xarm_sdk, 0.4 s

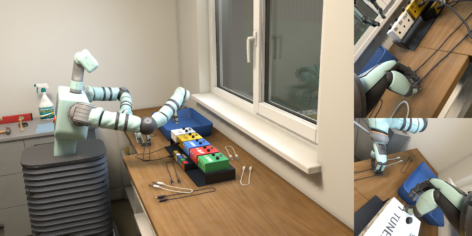R 612 -77 154, 0 1 -100, 1 100 1, 20, tips 13 23 104, 20 56 105, 5 55 106. L 439 25 13, 0 0 -100, -96 27 0, 10, tips 13 -28 104, 20 -51 106, 5 -50 106. Base. Camera 8 -2089 804, 28 92 -29, 95 -31 -5
right.set_servo_cartesian([612.0, -77.4, 154.4, 179.5, -0.1, 179.2])
right.set_gripper_position(209)
right.move_thumb(12.6, 23.2, 104.4)
right.move_index(20.1, 55.9, 105.5)
right.move_middle(5.2, 55.3, 105.6)
left.set_servo_cartesian([438.9, 24.5, 12.6, 179.8, -0.2, -105.5])
left.set_gripper_position(105)
left.move_thumb(12.8, -27.9, 104.4)
left.move_index(20.5, -50.7, 105.9)
left.move_middle(5.1, -50.2, 105.6)
base.move(0.0, 0.0, 0.0)

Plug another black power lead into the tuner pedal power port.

right.set_servo_cartesian([612.1, -77.4, 154.4, 179.5, -0.1, 179.2])
right.set_gripper_position(207)
right.move_thumb(12.5, 23.9, 104.4)
right.move_index(20.0, 55.9, 105.4)
right.move_middle(5.3, 55.1, 105.5)
left.set_servo_cartesian([438.6, 24.6, 11.7, 179.7, -0.2, -105.5])
left.set_gripper_position(0)
left.move_thumb(13.8, -36.8, 101.9)
left.move_index(18.9, -42.8, 104.4)
left.move_middle(5.2, -44.9, 104.1)
base.move(0.0, 0.1, 0.0)
